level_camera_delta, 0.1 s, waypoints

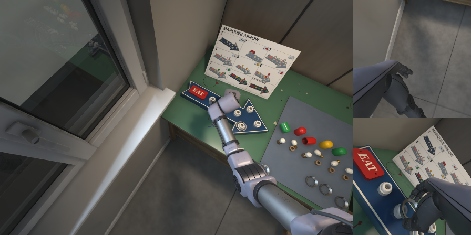R 277 839 412, 18 98 -5, 31 -1 95, 47, tips 14 15 124, 23 77 125, 5 78 125, -12 42 56, -28 40 51. L -159 1074 -440, 30 61 -73, 20 -79 -58, 96, tips 15 12 123, 26 -105 124, 5 -106 125, -16 -106 122, -40 -102 103. Base. Camera 1733, 0 93 36, 100 0 0

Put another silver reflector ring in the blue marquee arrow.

R498504502500500500485t502527494i499486497m500485496r500500500l500500500 L500500499500500500500t500500500i500500500m500500500 B500500500
